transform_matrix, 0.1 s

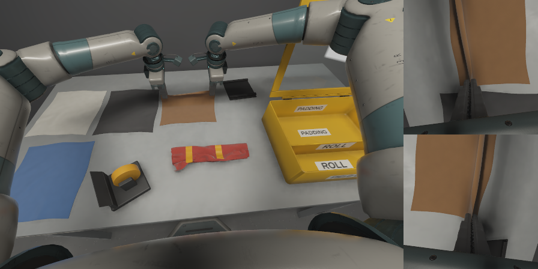R 701 -111 909, 21 0 -98, 98 0 21, 3. L 702 105 909, 21 0 -98, -98 1 -21, 3. Base. Head -6 54. Camera 129 -7 1386, 58 -6 -82, -10 -100 0
right matrix: 0.004 0.978 0.207 0.701 1.000 -0.004 -0.001 -0.111 0.000 0.207 -0.978 0.909; gripper: 0.003
left matrix: -0.007 -0.978 0.207 0.702 -1.000 0.008 0.002 0.105 -0.003 -0.207 -0.978 0.909; gripper: 0.003
base: 0.000 0.000 0.000
head: -0.099 0.949

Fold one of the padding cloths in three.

right matrix: 0.005 0.914 0.406 0.662 1.000 -0.003 -0.004 -0.109 -0.002 0.406 -0.914 0.916; gripper: 0.000
left matrix: -0.007 -0.914 0.406 0.663 -1.000 0.007 -0.002 0.109 -0.001 -0.406 -0.914 0.916; gripper: 0.005
